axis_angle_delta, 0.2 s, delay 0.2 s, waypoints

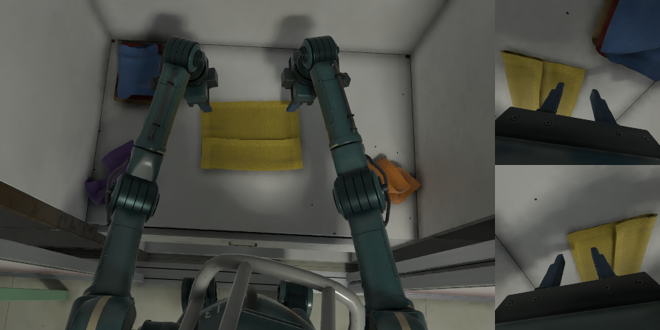R 623 -80 845, -4 17 -98, -100 -9 2, 50. L 610 123 850, 0 -16 -99, 100 9 -1, 50. Base. Camera 146 14 1916, 27 0 -96, 5 -100 1

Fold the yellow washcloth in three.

right position: 0.0 0.0 -1.8
left position: 0.0 0.0 -1.9
base: 0.0 0.0 0.0
